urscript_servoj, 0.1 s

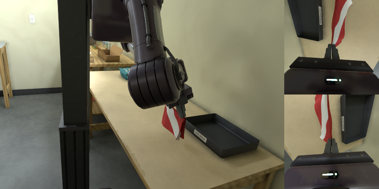R joints -4 48 -50 128 -16 -68 -17, 320 -106 973, 39 10 -91, 91 13 41, 2. L joints 22 34 -88 120 14 -87 -8, 302 25 973, 41 2 -91, -90 -13 -41, 2. Torso joints 933. Base. Camera -60 -819 1346, 25 90 -36, 97 -24 9
servoj([-0.0725, 0.8402, -0.8792, 2.2269, -0.2867, -1.1833, -0.2961]) # right
rq_move(251) # right
servoj([0.3885, 0.5971, -1.5300, 2.0974, 0.2404, -1.5149, -0.1444]) # left
rq_move(249) # left
set_torso([0.933])
set_base([0.000, 0.000, 0.0000])

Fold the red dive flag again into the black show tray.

servoj([-0.0833, 0.7720, -0.7624, 2.1981, -0.4085, -1.1796, -0.2917]) # right
rq_move(255) # right
servoj([0.3532, 0.5755, -1.4235, 2.0769, 0.2204, -1.5193, -0.2085]) # left
rq_move(255) # left
